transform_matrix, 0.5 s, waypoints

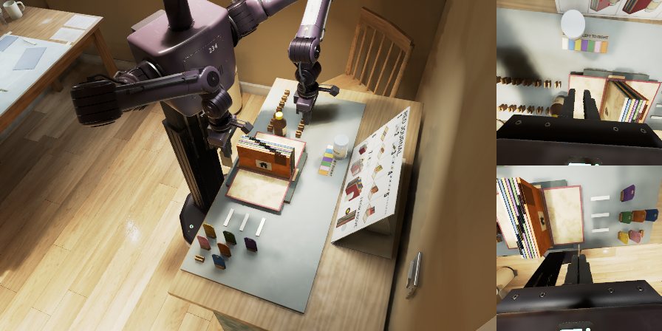R 315 -119 267, 1 -1 -100, 38 -93 2, 1. L 379 200 198, 0 0 -100, 38 -93 0, 14. Base. Camera 961 -565 1185, -48 39 -79, 72 69 -10
right matrix: 0.926 0.377 0.010 0.315 0.377 -0.926 -0.014 -0.119 0.004 0.017 -1.000 0.267; gripper: 0.001
left matrix: 0.927 0.375 0.004 0.379 0.375 -0.927 -0.001 0.200 0.003 0.003 -1.000 0.198; gripper: 0.014
base: 0.000 0.000 0.000

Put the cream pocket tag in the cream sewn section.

right matrix: 0.930 0.369 0.004 0.265 0.369 -0.930 -0.003 0.031 0.003 0.004 -1.000 0.256; gripper: 0.000
left matrix: 0.927 0.375 0.004 0.379 0.375 -0.927 -0.004 0.201 0.002 0.005 -1.000 0.198
